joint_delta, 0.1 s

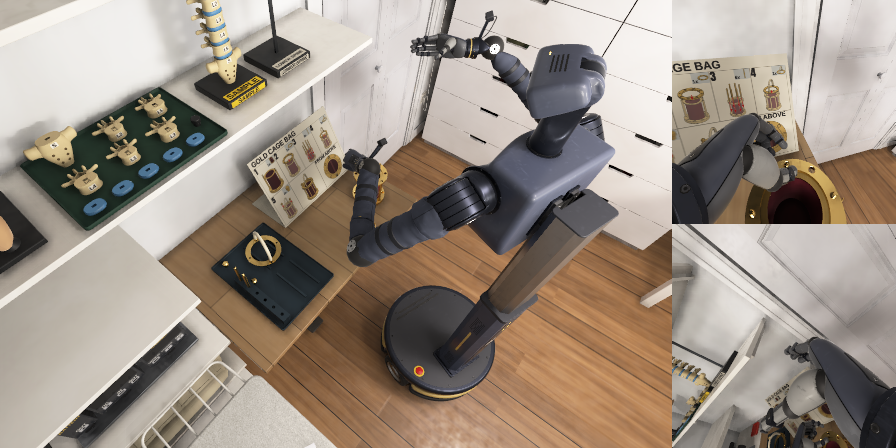R joints 48 43 -25 102 -89 43 -111, 601 -123 1372, 1 100 -4, 100 -1 -9, 96, tips 15 -12 123, 21 106 124, 4 106 125, -13 107 122, -28 104 102. L joints 23 30 -41 100 10 -50 82, 598 113 985, 29 -53 -80, -93 -37 -9, 18, tips 14 -23 124, 15 -70 126, 6 -43 73, -10 -41 65, -22 -39 59. Torso joints 860. Base. Camera -243 752 2058, 48 -30 -82, -53 -85 0

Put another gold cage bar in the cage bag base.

R500500500500500500500500t500500500 L498506505511502491503499t500500500i500499500m500500501r500501500l501500500 B500500500
